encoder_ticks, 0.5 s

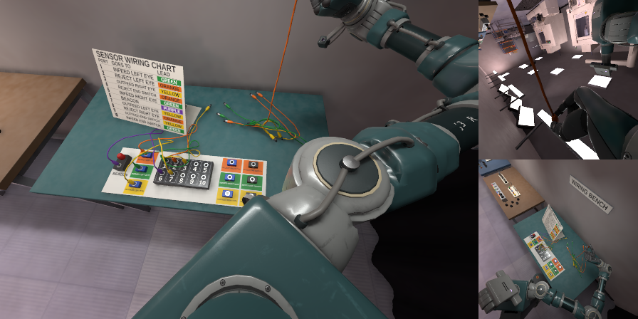R joints 83 115 -89 91 31 86 -35, 352 -487 555, 76 22 61, -26 97 -3, 2, tips 14 34 124, 16 57 126, 7 45 63, -10 43 56, -22 42 51. Torso joints 828. Base. Head -44 64. Camera 95 -50 668, 32 -30 -90, -70 -72 0
2994,3353,1036,3089,2401,3027,1652,2,14,34,124,16,57,126,7,45,63,-10,43,56,-22,42,51,828,0,0,2048,1546,2775

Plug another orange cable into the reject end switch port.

3001,3354,1051,3092,2407,3014,1653,0,17,61,113,22,29,112,7,45,63,-10,43,55,-21,42,51,828,0,0,2048,1547,2774
